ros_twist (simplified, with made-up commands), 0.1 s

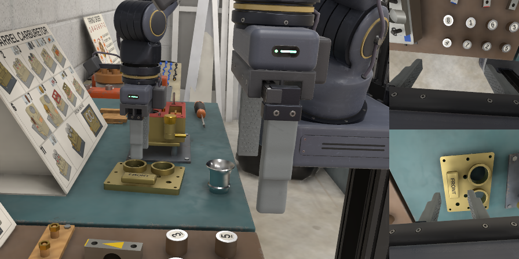R 400 190 860, 0 0 -100, -10 -99 0, 46. L 260 587 989, 0 0 -100, 0 -100 0, 110. Base. Camera 331 936 1128, -4 -95 -30, -100 3 5

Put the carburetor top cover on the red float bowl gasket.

right_twist: {linear: {x: 0.001, y: 0.002, z: -0.109}, angular: {x: -0.05, y: -0.06, z: 0.00}}
right_gripper: {position: 0.040}
left_twist: {linear: {x: 0.000, y: 0.000, z: 0.000}, angular: {x: 0.00, y: 0.00, z: 0.00}}
left_gripper: {position: 0.110}
cmd_vel: {linear: {x: 0.000, y: 0.000}, angular: {z: 0.00}}
